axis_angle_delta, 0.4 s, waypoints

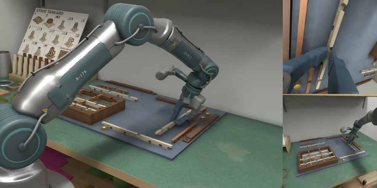R 662 -115 27, 0 39 -92, 0 92 39, 8. Base. Camera -363 -600 506, 80 51 -32, 55 -83 6

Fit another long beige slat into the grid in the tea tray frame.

position: 0.0 3.6 6.0; rotation: 0.07 0.00 -1.00 8.5; gripper: 0.0
base: 0.0 0.0 0.0
